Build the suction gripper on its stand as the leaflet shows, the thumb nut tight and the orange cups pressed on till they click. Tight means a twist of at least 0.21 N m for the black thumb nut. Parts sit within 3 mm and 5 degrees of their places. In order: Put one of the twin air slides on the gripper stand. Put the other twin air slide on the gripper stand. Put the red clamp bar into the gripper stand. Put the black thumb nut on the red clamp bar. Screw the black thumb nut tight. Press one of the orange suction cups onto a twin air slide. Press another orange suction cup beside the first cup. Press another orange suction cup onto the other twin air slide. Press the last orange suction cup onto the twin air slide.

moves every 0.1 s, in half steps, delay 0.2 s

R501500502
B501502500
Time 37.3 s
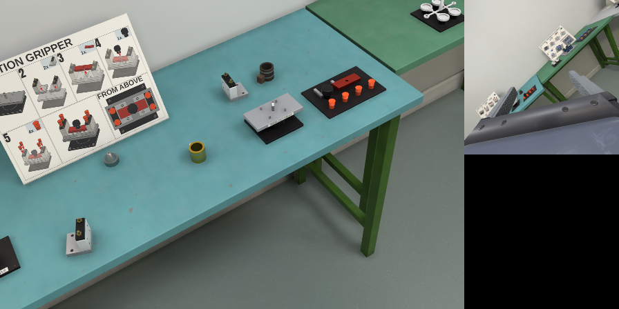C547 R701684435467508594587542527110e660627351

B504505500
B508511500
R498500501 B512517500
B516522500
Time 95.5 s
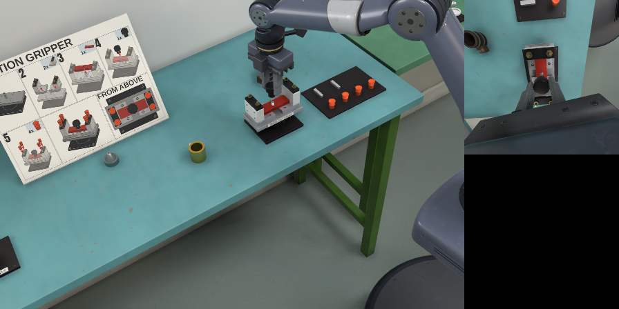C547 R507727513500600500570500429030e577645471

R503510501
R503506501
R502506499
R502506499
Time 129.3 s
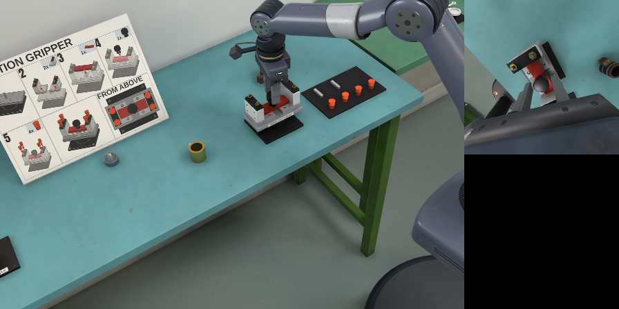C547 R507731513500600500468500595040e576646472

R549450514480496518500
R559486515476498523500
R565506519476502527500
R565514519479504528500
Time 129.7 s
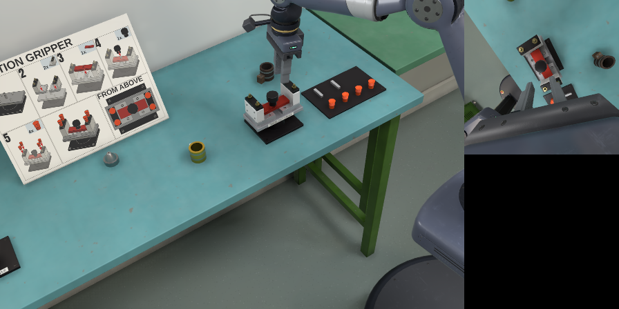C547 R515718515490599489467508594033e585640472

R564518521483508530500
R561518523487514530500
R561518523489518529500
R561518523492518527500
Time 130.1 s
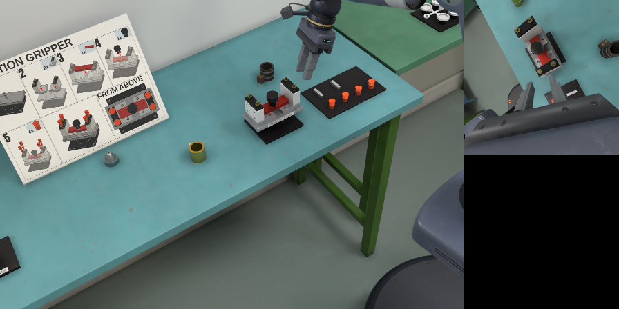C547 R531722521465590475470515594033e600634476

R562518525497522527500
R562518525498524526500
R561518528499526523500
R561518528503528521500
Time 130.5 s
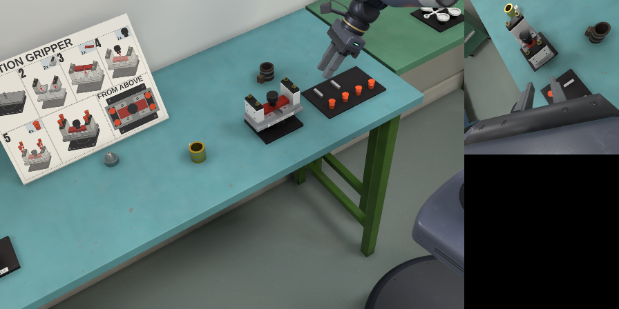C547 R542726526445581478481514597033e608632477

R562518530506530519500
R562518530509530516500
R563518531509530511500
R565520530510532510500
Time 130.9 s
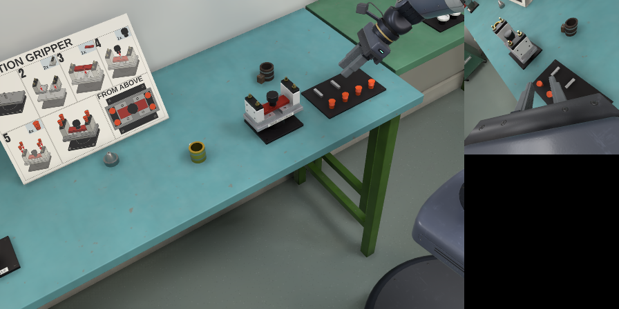C547 R556730532430571494501510600033e616630478

R568522531513534507500
R565524530511532503500
R549534523507524501500
R530542513506514499500
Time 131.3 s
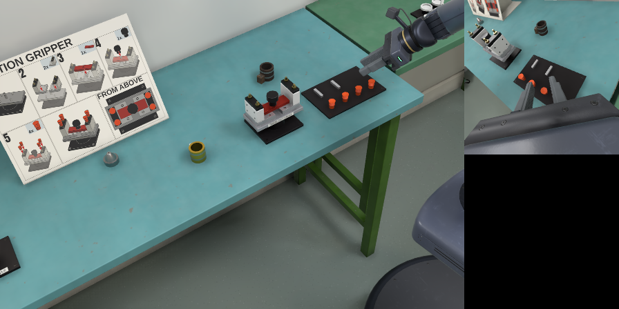C547 R570735539427566517525502597033e623629478

R513536507
R504522503
hold
R499500498500502500500
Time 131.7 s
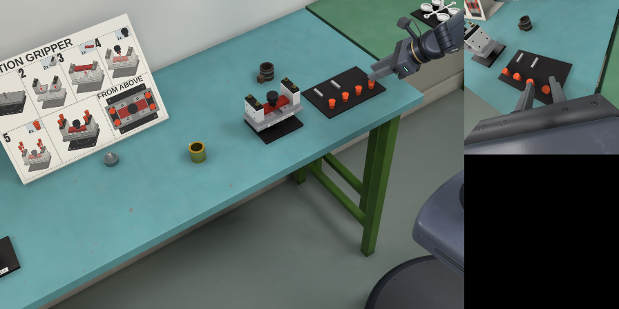C547 R576743542429565526533499594033e624632483

hold
hold
hold
hold
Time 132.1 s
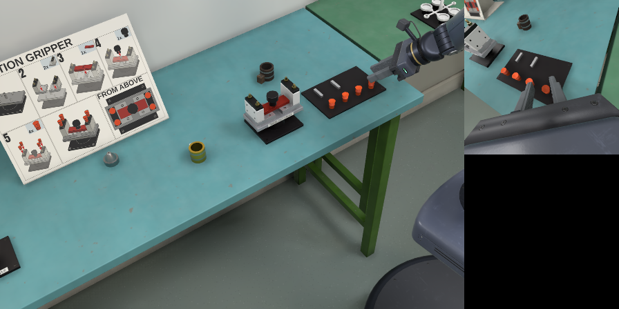C547 R576743542429565526534499594033e624632484

hold
R500500500
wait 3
R500520500
R501538502
R502542503
R501534502
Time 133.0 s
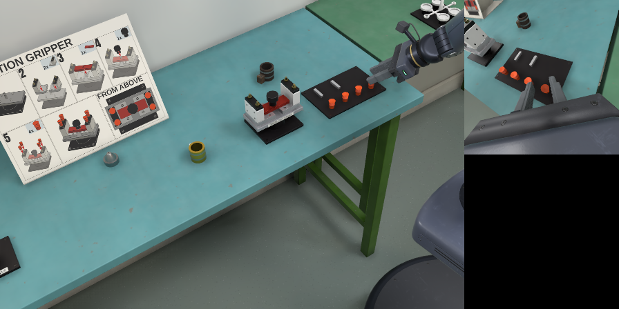C547 R575747542429565526534499594033e624633485

R500520500
hold
hold
R502498499500500500467
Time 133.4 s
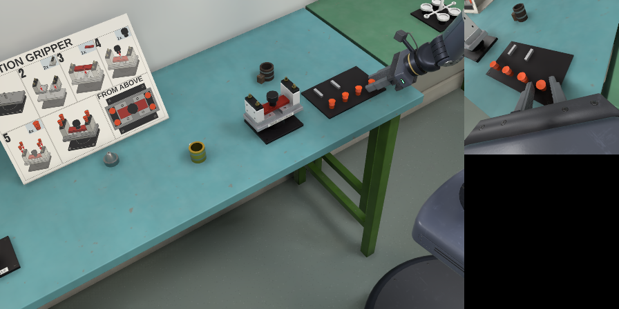C547 R575752542429565526534499594033e623637492

hold
hold
hold
hold
hold
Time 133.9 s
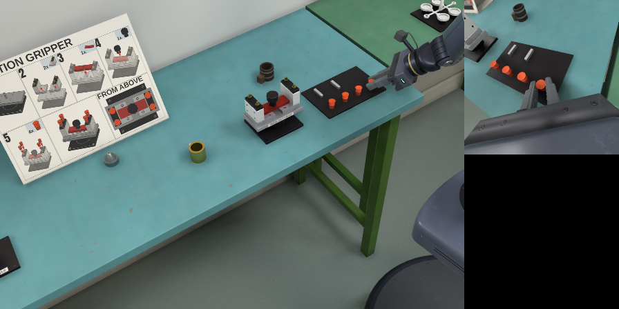C547 R576752542429565526534499594016e623637492

hold
hold
R498474497
R493450495500498500500
R471438484500494500500
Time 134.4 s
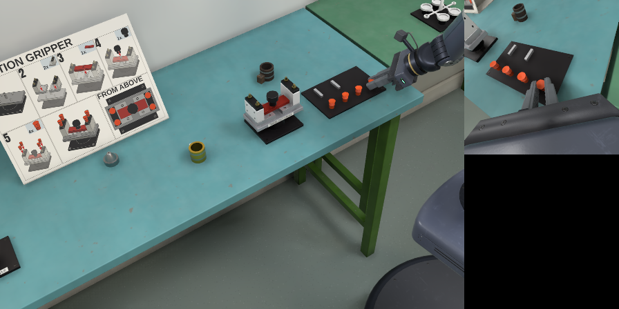C547 R576752542429565526534499594015e623637492

R444438474499492498500
R426446466498490497500
R417454462499490498500
R416458460500490500500
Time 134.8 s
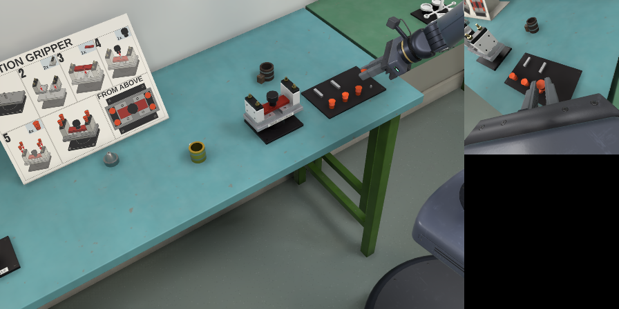C547 R567739538429566523530499595016e621631481

R415458458500490500500
R414458461500490500500
R415460463501492502500
R415460463502492503500
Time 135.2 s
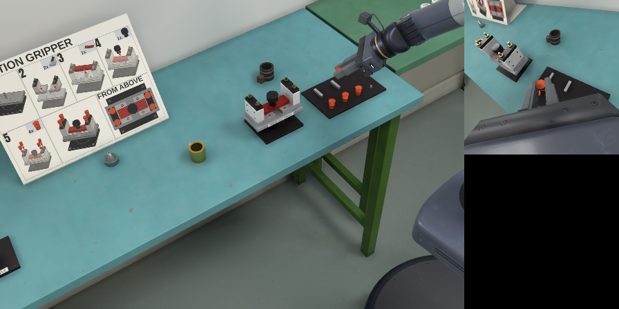C547 R548730530428567518523499597016e616627471

R421460464500494504500
R433466471500496504500
R451476477
R472492486501498502500
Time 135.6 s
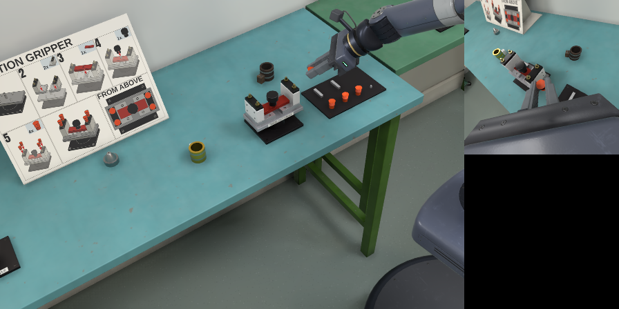C547 R528721521426566515518498598016e611626464

R490506494
hold
hold
R502500499
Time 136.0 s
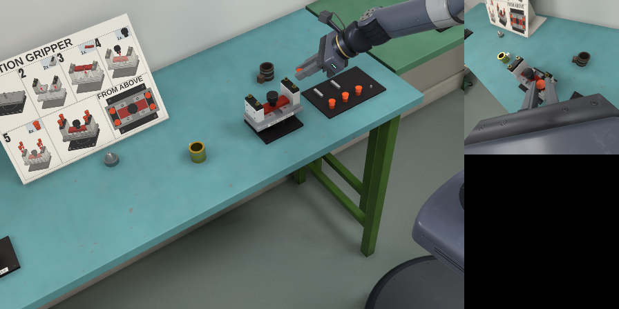C547 R524721519425565514517498599016e610626464

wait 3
R481498511498500501500
R462498521
R460504522497500499500
R470506517498500501500
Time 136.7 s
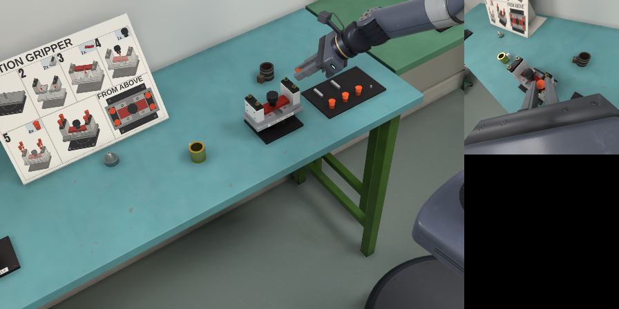C547 R521721521425565514517499599016e607628466

R484506509
R497506504
R503506501
R503506498
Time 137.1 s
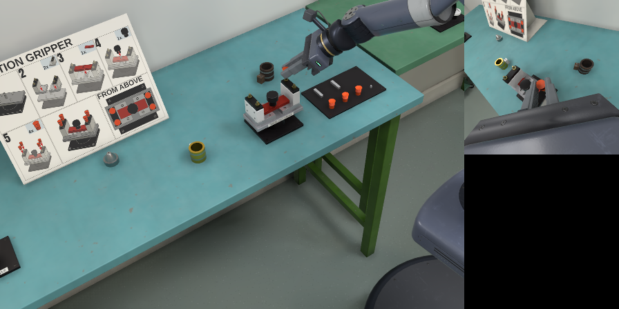C547 R515722524425565513517500599016e604630469

R502506499
R502506499
hold
hold
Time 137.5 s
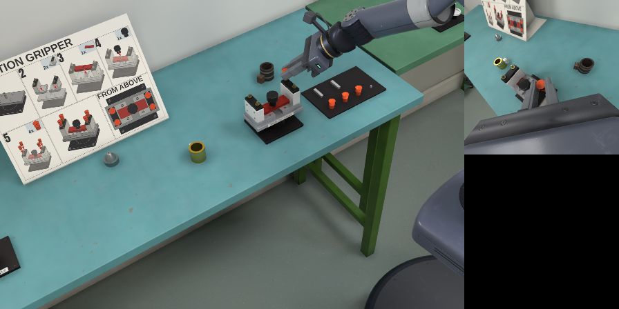C547 R516724524425565513517499599016e603630469

R502500499
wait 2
R502504499
R502510499
R502512499
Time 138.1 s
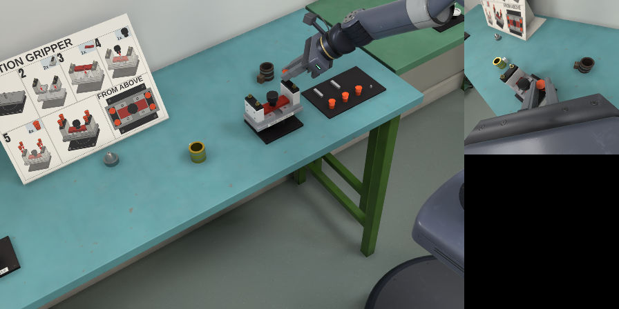C547 R516724524425565513517500599016e603630470

R502516499
hold
hold
R501508497
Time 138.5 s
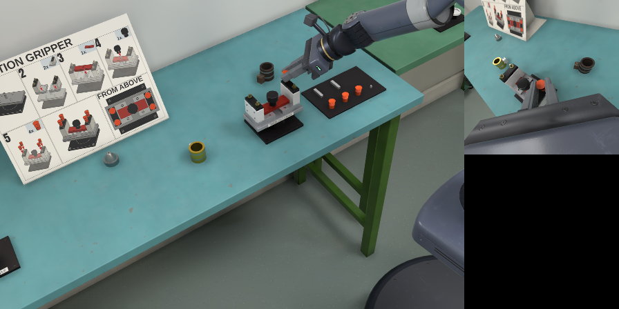C547 R516725524424564513517499599016e602631471

R502500499
R502496499
R501492497
hold
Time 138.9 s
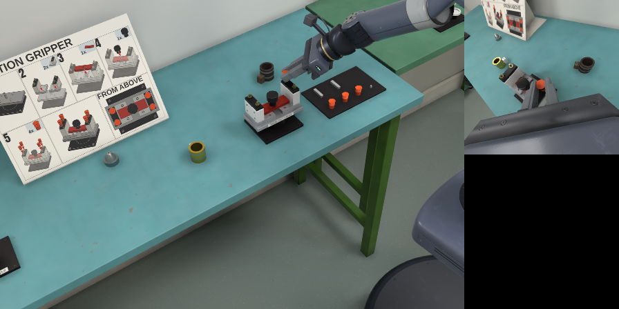C547 R516725524425564513517500599016e602631470

hold
R502492499500500500512
hold
hold
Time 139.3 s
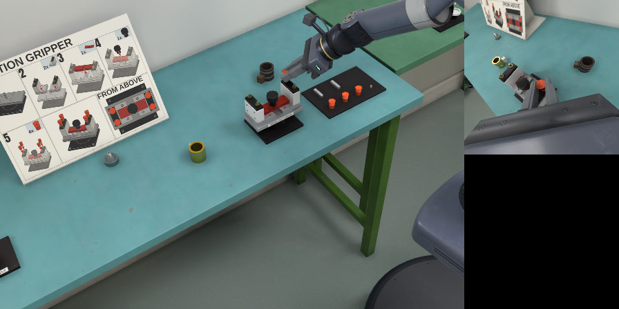C547 R516725524425565513517500599016e602631470

hold
hold
hold
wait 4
R504474500
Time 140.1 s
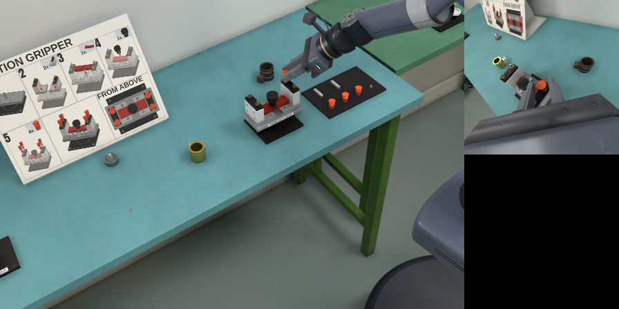C547 R516724524425565513517500599028e603630470

R510454501499500503505
R536458507499504503500
R564480512498508501500
R579510515497510502500
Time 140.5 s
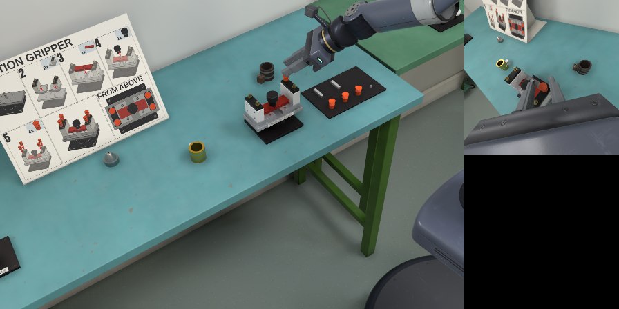C547 R517718525425564513517500598033e605629468

R584536520497514504500
R585548521499516503500
R585550521500516500500
R584550520501518497500
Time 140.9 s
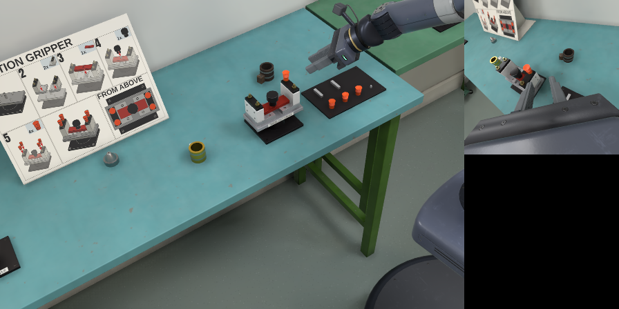C547 R535722528425563519526502596033e612626466

R586548519501520497500
R587548520501520497500
R581548519503520496500
R563544515503516496500
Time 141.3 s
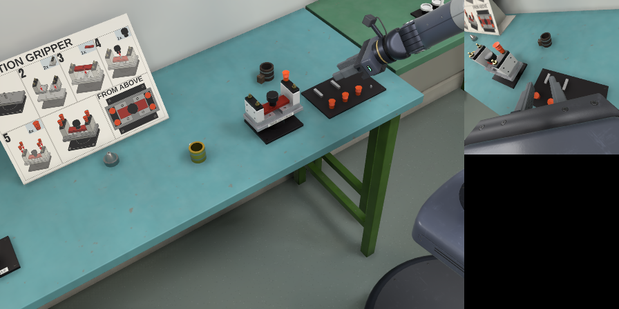C547 R554733533429564529540502592033e616627470

R544536510501512497500
R524526507501506497500
R510518501
hold
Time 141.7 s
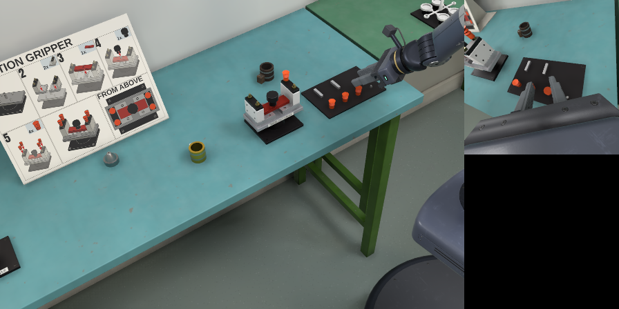C547 R566742536434565537549500587033e618629476

hold
hold
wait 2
R497498499
hold
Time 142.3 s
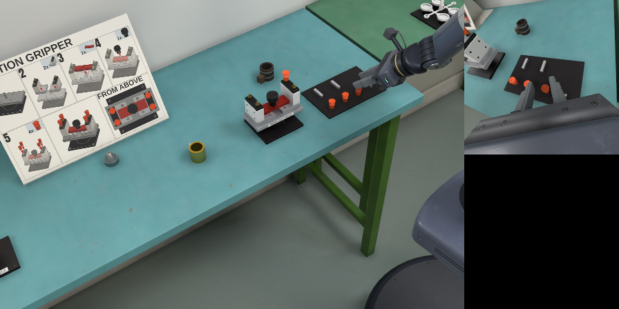C547 R566744536434566537549500587033e618630478

hold
R502500499
hold
R502504499
R501520502
R502536503
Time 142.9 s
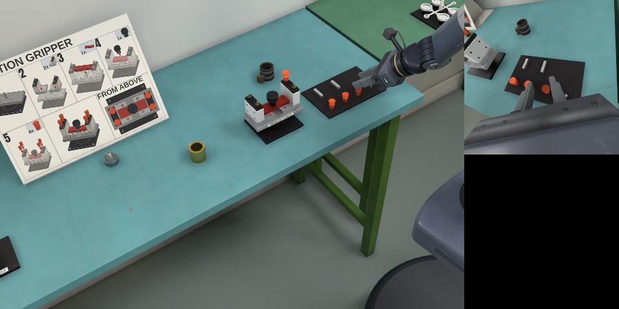C547 R566744536434566537549499587033e618630478

R502538503500502500500
R501532502
R500520500
hold
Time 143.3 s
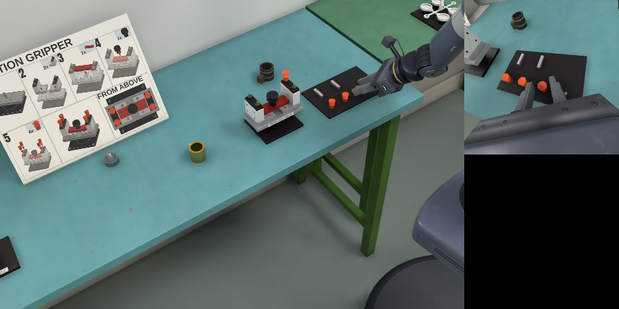C547 R566751536435566538550500587033e616633484

R502498499
R502498499500500500467
hold
hold
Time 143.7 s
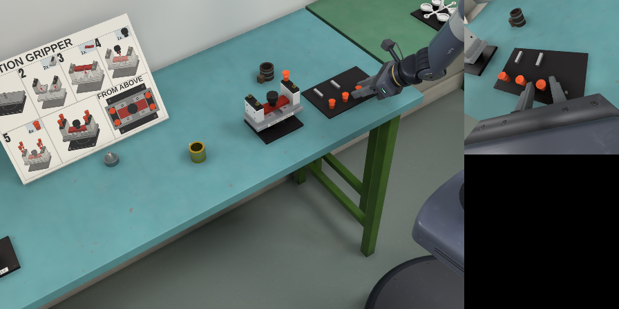C547 R566753536435566538550500587032e615635486

hold
hold
hold
hold
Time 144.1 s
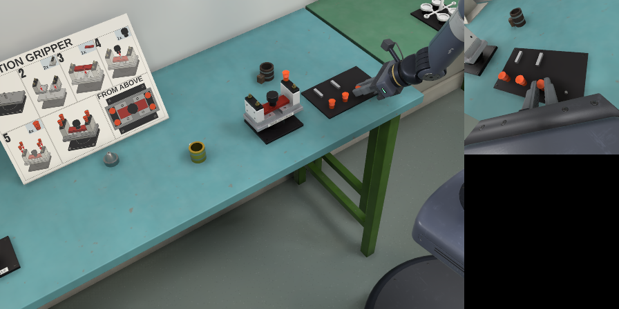C547 R566753536435566538550500587014e615635486

hold
R500476500
R496450497500498500500
R483434491500494500500
R465428483498490501500
R444436474498486501500
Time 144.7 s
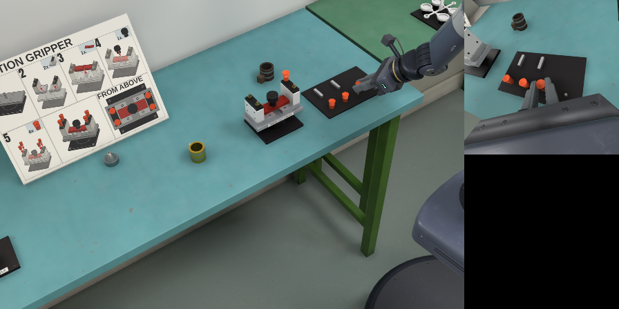C547 R566747536435566537549500587016e616632481

R429450466498482501500
R420458462498480501500
R417462462498480501500
R418464463500480500500
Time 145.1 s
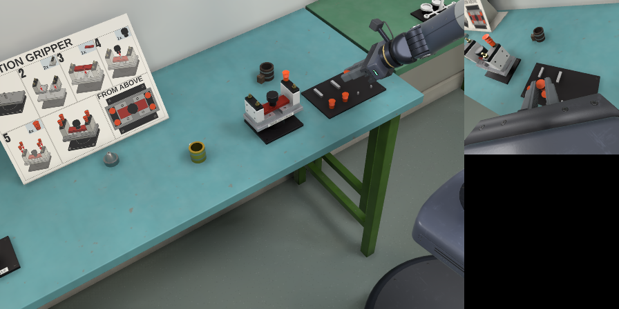C547 R554734531431566530540500591016e616627469

R419462465501482502500
R421462464501484502500
R426466466500484500500
R438472470500488500500
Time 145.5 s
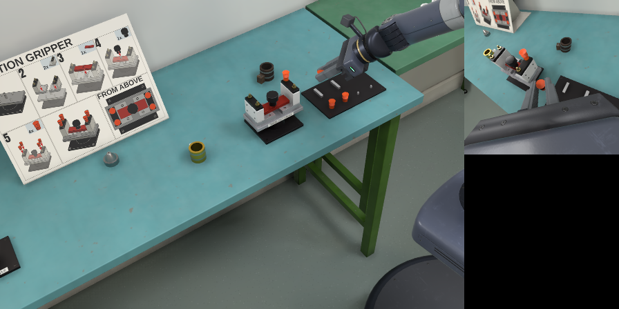C547 R536726523427566520527500596016e613626464

R454482480501492502500
R475494489501494502500
R493504495
R500506500
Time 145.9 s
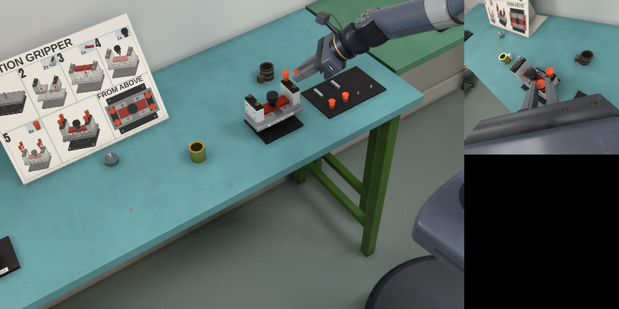C547 R522720517426566514518500598016e609626462

hold
hold
hold
hold
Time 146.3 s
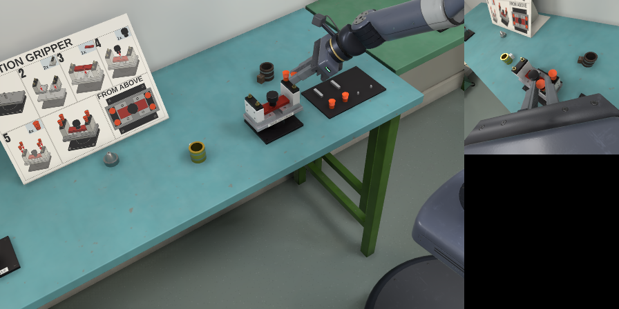C547 R521721517425565513517500599016e608626463

R502502499
R502506499501500502500
R500508500
R500506500
R502506499
R502506499
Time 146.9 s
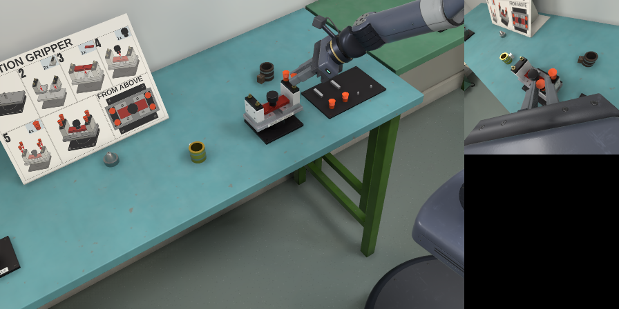C547 R520722517425565513517499599016e607627464

R503506501
R502506499
R502504499
hold
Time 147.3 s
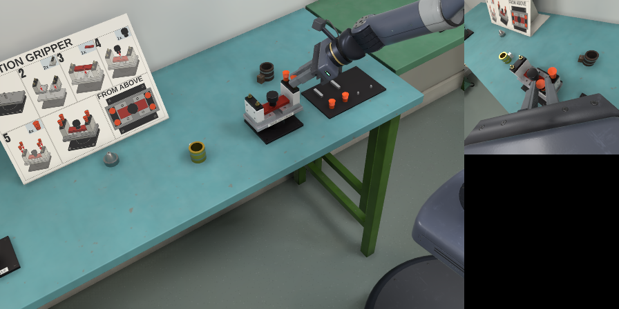C547 R520724517425565513517499599016e607627465

hold
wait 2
R502506499
R502512499
R502512499
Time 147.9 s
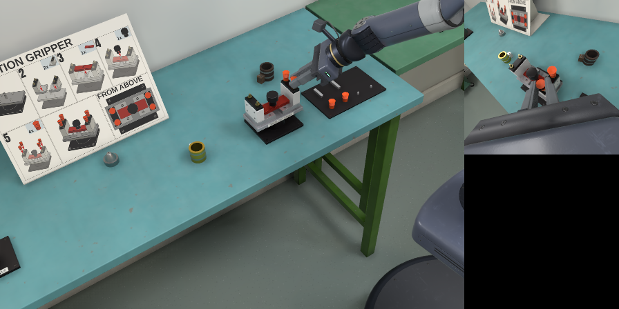C547 R521725517425565513517499599016e606628465

R502516499
R502518499
R502514499
R503508501
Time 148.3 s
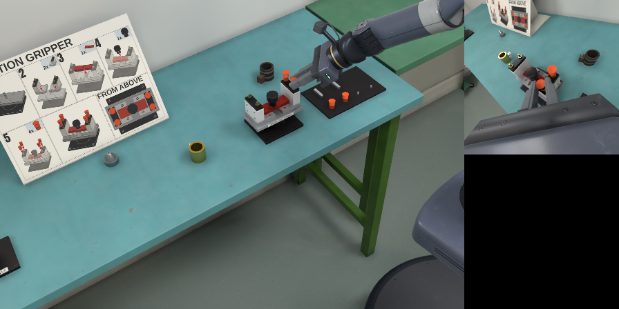C547 R520725517424564513517499599016e606628466

R503500501
R502496499
R502494499
R502492499
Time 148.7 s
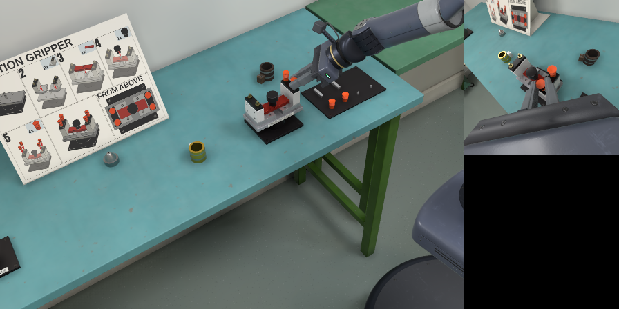C547 R521725517425565513517499599016e606628465

hold
hold
R503492501501500502512
hold
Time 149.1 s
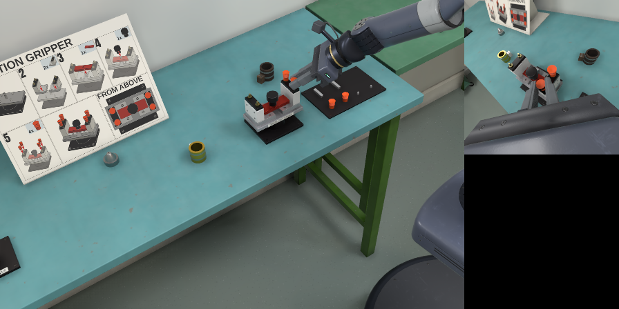C547 R521725517426565513517499599016e606628465

hold
hold
hold
hold
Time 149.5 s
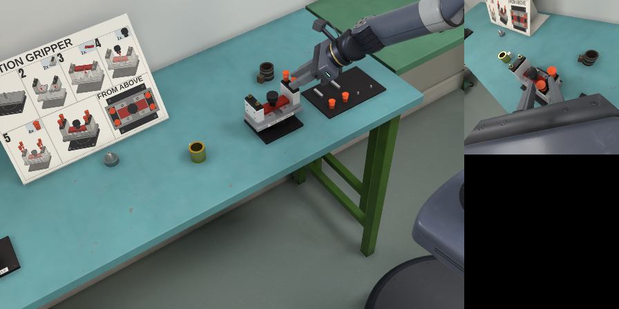C547 R521724517425565513517499599028e606627465

hold
hold
R502500499
hold
R502500499
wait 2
R504474500
R511452503500500500505
R536460512500504500500
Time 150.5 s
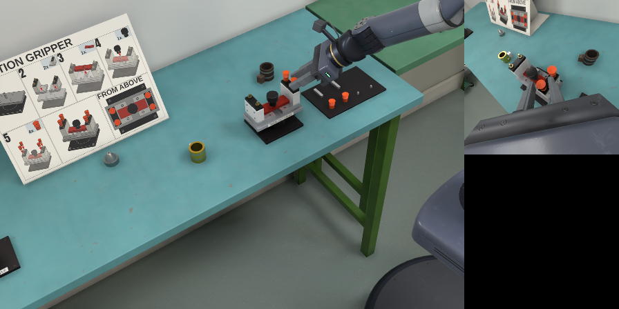C547 R521724516425565513517499599028e607627464

R564484521498506501500
R580514529498508501500
R585538533500510500500
R584550531500512500500
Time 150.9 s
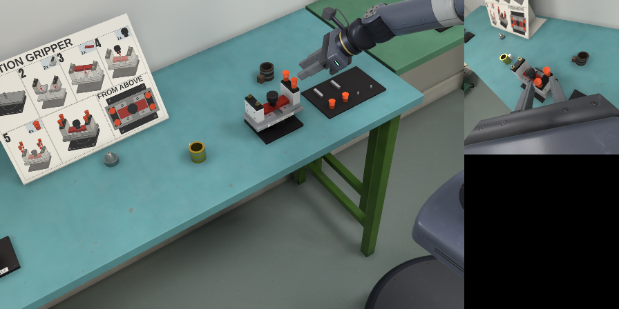C547 R528718519425565515519500598033e613625461

R583550530500514500500
R577556528502514499500
R566562525502512499500
R543562515500508500500
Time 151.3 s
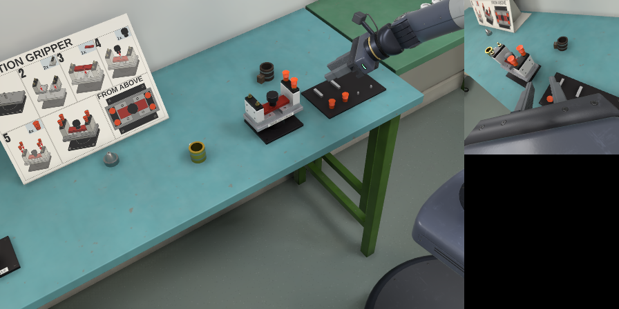C547 R549729527427564522529500596033e617626468

R520556507500504500500
R505538502
R502522499
hold
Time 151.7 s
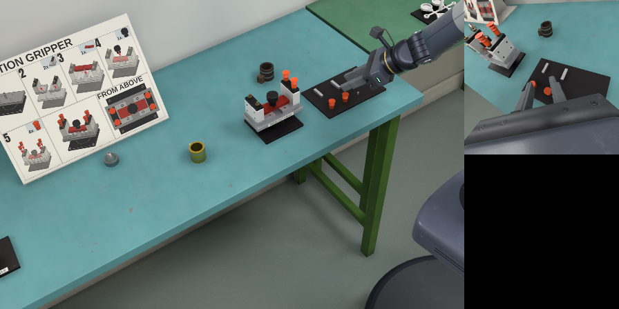C547 R557742529428565526533500594033e615630477

hold
hold
hold
hold
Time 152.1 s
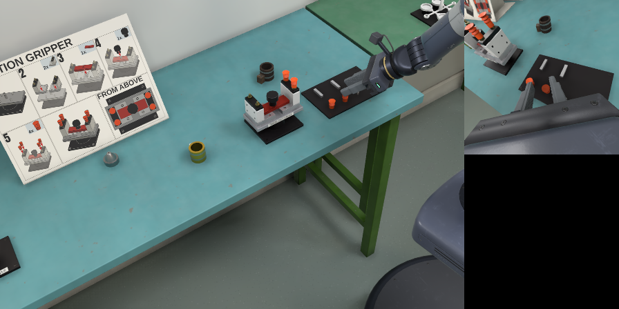C547 R557743529428565526534500594033e614631478

hold
R500498500
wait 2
R501520502
R500540504
R500542504
R503532501
